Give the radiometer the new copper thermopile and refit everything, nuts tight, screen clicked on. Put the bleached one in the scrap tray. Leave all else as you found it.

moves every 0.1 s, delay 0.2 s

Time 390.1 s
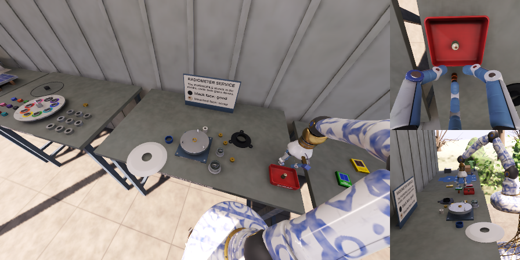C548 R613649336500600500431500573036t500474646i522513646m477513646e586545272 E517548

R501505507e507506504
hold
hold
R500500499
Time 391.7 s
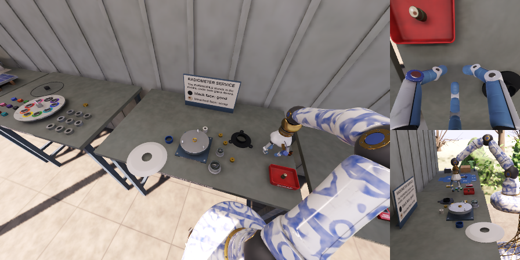C548 R601652352500600500431500573036t500474646i522513646m477513646e586549282 E517548

R510494504
R523489508
R538492514
R549496518
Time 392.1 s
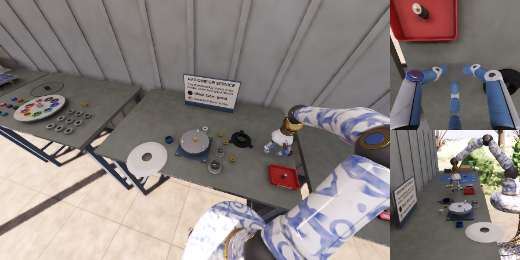C548 R604650353500600501431500573036t500474646i522513646m477513646e587549282 E517548

R548502517
R539506513
R526508509500500499500
R514508506
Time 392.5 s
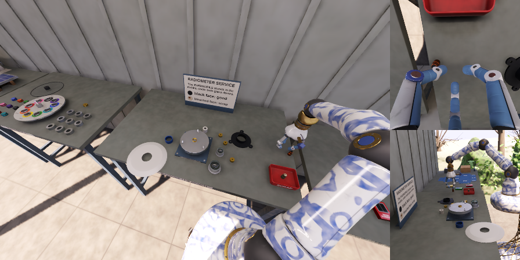C548 R620649359499600500432499573036t500474646i522513646m477513646e595558287 E517548

R506505503
hold
hold
hold
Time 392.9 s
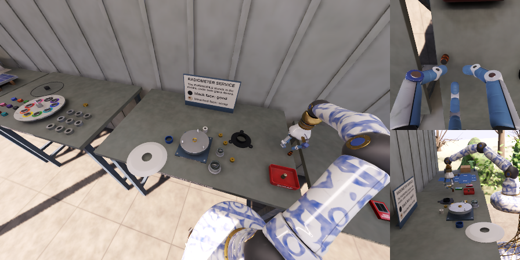C548 R629652362500600500432500573036t500474646i522513646m477513646e598564290 E517548

hold
R502495496
R505491491
R508495486
R510501485
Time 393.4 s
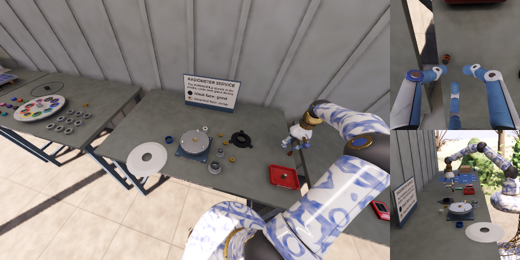C548 R629651360500600500432500573036t500474646i522513646m477513646e598564290 E517548

R508504489
R503506494
hold
hold
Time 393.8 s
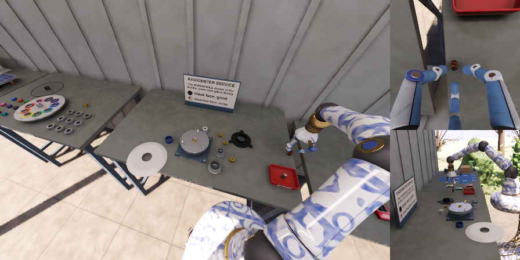C548 R633651355500600500432500573036t500474646i522513646m477513646e599562286 E517548

R500500500
hold
R500501500t500502500i499499500m502499500
R500507499t500504500i497498500m504498500
R500514499
R501514500t500504500i497498500m504498500
